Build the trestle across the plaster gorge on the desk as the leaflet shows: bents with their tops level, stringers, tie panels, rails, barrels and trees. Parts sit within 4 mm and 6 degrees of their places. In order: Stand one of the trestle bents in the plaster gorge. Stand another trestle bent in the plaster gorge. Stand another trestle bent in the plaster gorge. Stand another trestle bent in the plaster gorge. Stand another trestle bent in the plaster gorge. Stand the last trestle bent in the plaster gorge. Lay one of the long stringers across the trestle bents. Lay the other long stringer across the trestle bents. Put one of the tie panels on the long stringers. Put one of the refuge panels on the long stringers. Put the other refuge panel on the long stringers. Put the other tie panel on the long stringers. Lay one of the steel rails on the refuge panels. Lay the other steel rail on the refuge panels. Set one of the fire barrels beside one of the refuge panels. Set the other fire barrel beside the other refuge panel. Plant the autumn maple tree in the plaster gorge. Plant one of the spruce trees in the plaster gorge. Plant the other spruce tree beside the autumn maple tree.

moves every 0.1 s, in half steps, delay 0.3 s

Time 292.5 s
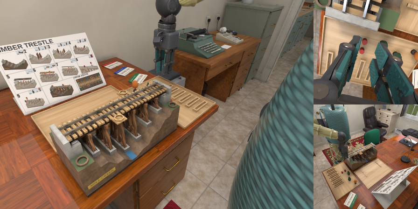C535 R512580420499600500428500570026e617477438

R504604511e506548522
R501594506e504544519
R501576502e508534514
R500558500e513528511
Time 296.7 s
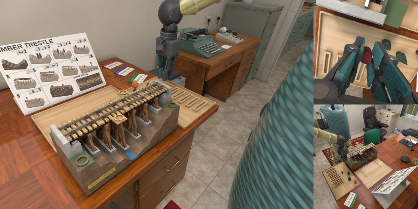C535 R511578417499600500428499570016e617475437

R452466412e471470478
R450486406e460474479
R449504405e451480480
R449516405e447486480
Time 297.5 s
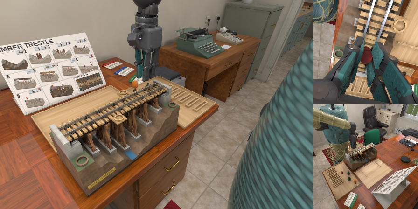C535 R493566382500600500428500570016e592462425

R454526413e450496474
R459526425e458498476
R469526442e475500485
R478526462e490502494
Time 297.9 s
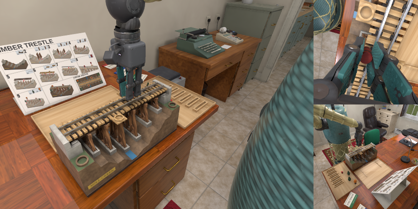C535 R481572359500600500428500570016e567460414

R489522481500498500500e508502507
R495514496
R497508499
hold
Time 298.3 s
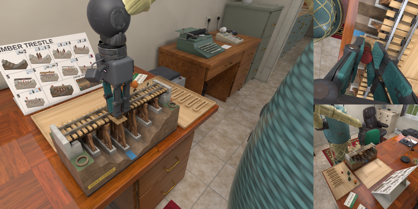C535 R476576350500600500428500569016e558461410

hold
hold
hold
R500504500
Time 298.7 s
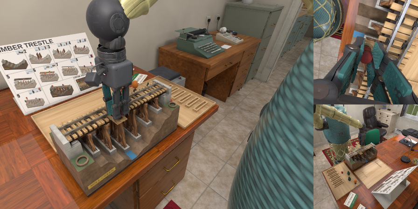C535 R476577350500600500428500569016e557462409

R500508500500502500500
R498510501
R498510501
R500510500
R499510498
R497508499
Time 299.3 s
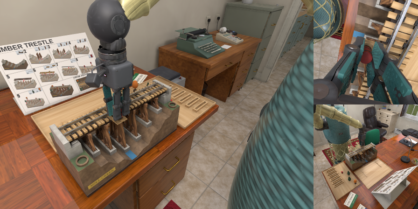C535 R476579350500600500428500570016e557463410

R497506499
hold
hold
R499502498500500500515
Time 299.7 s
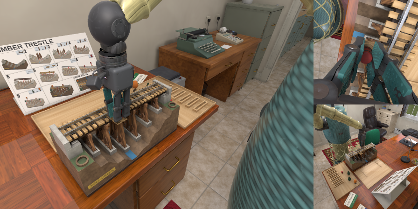C535 R476580350500600500428500570016e556463409

hold
hold
hold
hold
hold
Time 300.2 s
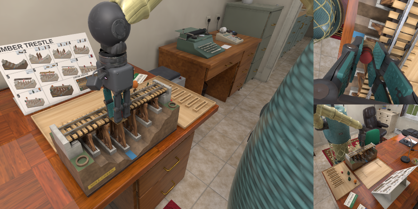C535 R477580350500600500428500570028e556463409

R497496499
R498486501
R502470503500502500500
R507458512500504500500e563478521
R520462539500512500500e585480534
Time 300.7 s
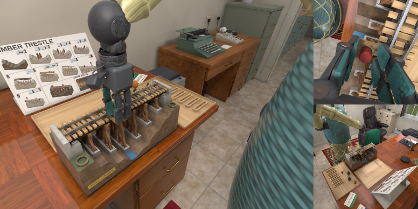C535 R477578350500600500428500570031e557462409

R535472568500522500500e605480541
R547480586500526500500e618482545
R550488591500526500500e621488545
R550494594502528499500e619494542
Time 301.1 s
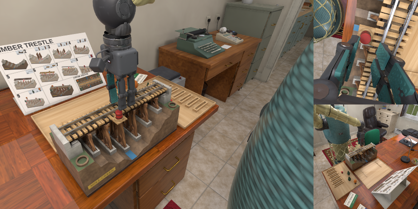C535 R481570359499600500435500576031e568458413

R551498595501528497500e619498537
R552500594501528497500e618502536
R552500594502528499500e618506531
R551504595502528499500e613508527
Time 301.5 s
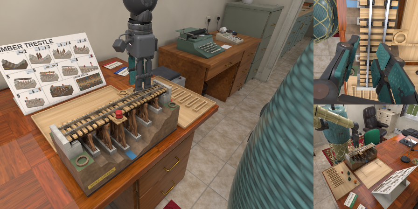C535 R493568380499600500452500588031e588457421

R551510595502528499500e609512525
R550522594502528499500e602518524
R548532590502528499500e592524523
R546546587501528497500
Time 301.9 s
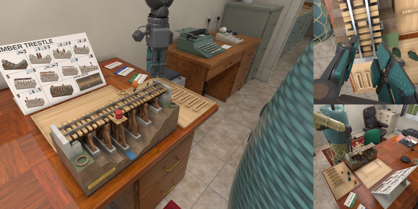C535 R505568401499600500473500596031e606459426

R543560579501528497500
R536576567502528499500e553536524
R530588556502528499500e540540525
R523598547502528499500e523540524
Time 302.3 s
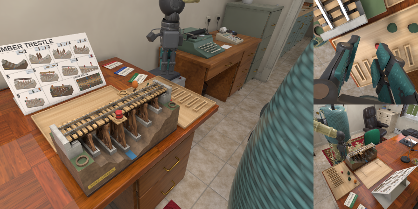C535 R515578420500600499494501600031e617465430

R516602535503526501500e511540523
R509598520503524501500e501536522
R506592510500520500500e495534519
R502576503e497530515
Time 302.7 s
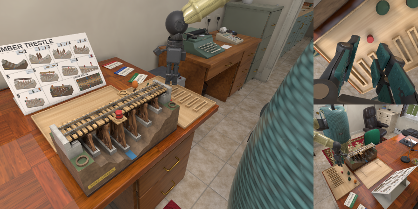C535 R521595430500600499513501599031e618471435

R498556501e507524512
R498532501503500501500e517516509
R499518498
R499508498
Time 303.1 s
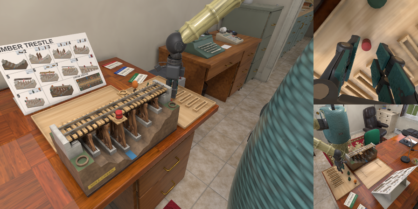C535 R522614432500600499524501597031e611479439

hold
hold
hold
hold
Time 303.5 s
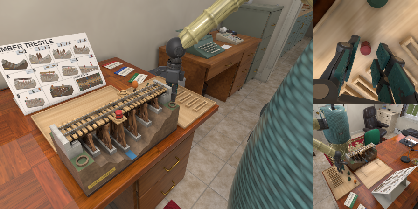C535 R522617432500600500524500597031e609481440

R499512498
R499522498
R497528499
R497530499
R499524498
R500514500
